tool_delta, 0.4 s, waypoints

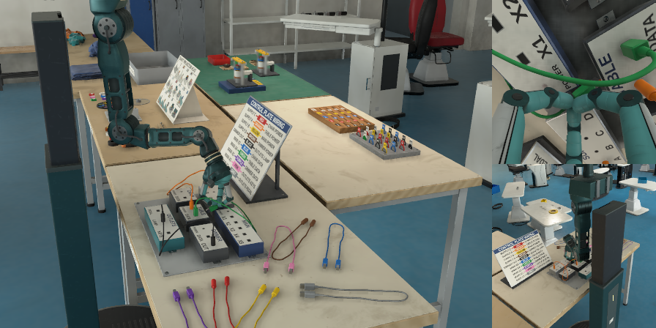R -94 869 1778, 0 100 0, -76 0 65, 1, tips 0 -10 138, 6 4 133, -8 5 138. Base. Camera 1744, 0 37 93, 100 0 0

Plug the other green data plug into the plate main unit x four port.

R515509486500500500499t500509494i494496497m513493490 B500500500
